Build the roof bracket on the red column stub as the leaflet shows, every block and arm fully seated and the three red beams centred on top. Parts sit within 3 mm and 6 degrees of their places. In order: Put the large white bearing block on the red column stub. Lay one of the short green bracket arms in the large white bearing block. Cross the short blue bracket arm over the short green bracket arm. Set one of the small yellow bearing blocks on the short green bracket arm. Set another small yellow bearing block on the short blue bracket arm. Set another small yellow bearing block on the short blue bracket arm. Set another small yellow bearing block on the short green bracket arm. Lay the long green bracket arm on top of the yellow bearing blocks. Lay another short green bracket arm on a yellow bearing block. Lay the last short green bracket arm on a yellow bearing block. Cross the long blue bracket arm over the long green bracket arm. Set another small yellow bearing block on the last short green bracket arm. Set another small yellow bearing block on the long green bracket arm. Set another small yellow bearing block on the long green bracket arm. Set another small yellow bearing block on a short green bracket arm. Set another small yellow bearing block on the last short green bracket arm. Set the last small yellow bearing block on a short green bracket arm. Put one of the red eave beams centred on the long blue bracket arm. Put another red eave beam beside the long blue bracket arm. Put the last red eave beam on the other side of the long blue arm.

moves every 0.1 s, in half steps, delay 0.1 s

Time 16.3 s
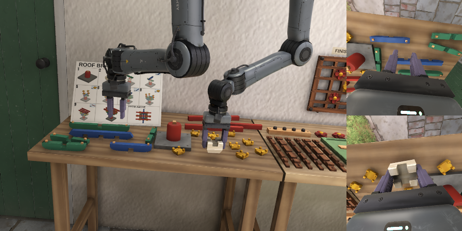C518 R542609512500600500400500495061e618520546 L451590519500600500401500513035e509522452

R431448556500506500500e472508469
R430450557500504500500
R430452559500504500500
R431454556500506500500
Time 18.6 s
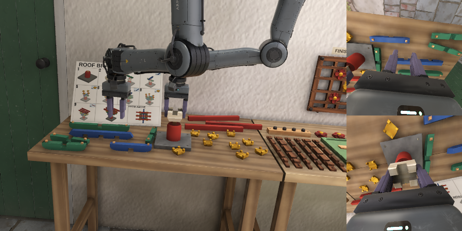C518 R506593542500600501400500505061e593522537 L451590519500600500401500513035e508522452

R500508500
R500508500
R500510500
R500510500
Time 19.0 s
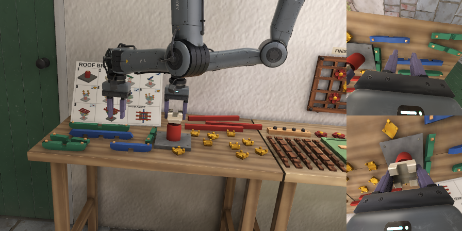C518 R506595542500600501400500505061e593522538 L451590519500600500401500513035e508522452

R500508500
R500508500
R500506500
hold
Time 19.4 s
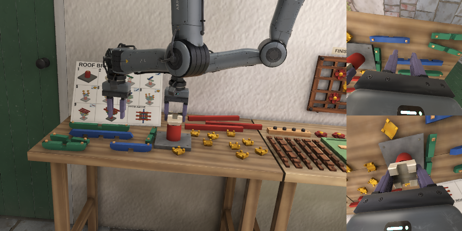C518 R506598542500600501400500505061e593522539 L451590519500600500401500513035e508522452

hold
R500502500500500500510
hold
hold
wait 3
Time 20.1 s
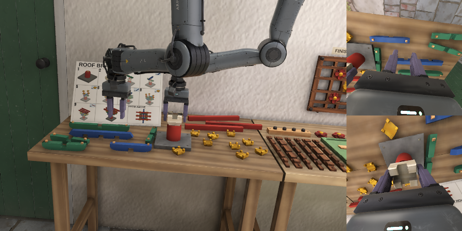C518 R506598542500600500400500505072e592522539 L451590519500600500401500513035e508522452

hold
hold
R500486500
R500472500500498500500
R501464503504486500500
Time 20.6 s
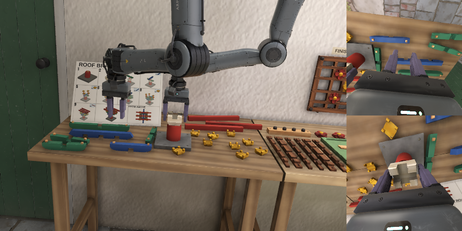C518 R506597542500600501400500505071e593522538 L451590519500600500401500513035e508522452

R501460507509472499474 L502500501
R503458512511466500500 L508504508
R506460516513466501500 L518510519
R510464522512466503500 L535518536
